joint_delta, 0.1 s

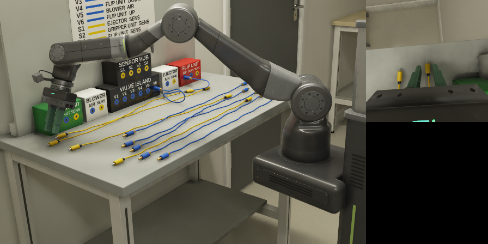R joints -44 65 30 20 71 -58, 606 551 54, -6 40 -91, 99 14 0, 26. Torso joints 406. Base. Camera -733 1213 589, 70 -63 -35, -68 -73 -4

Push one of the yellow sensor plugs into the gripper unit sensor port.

R502506502502496491500
